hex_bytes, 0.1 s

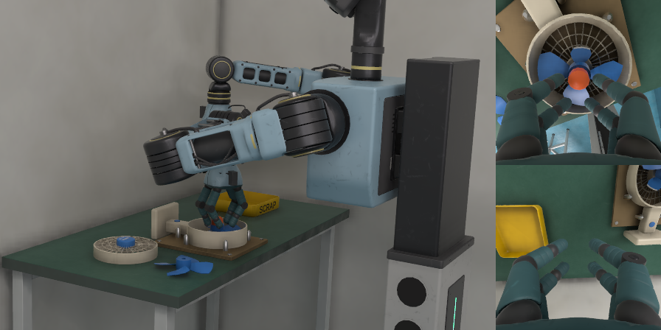R -64 356 2084, 0 100 0, -51 0 -86, 26, tips 19 -21 131, 19 21 131, -19 21 131, -19 -21 131. L -41 467 1847, 0 100 -1, 83 1 56, 36, tips 19 26 131, 19 -26 132, -19 -17 129, -19 17 130. Base. Camera 532, 1 18 98, 100 -4 0

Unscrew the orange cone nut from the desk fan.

800800800800800800C438008008008008008008008008008008008008047CE7FE802803AA9AA6800800800800800800800800800800800800800800800
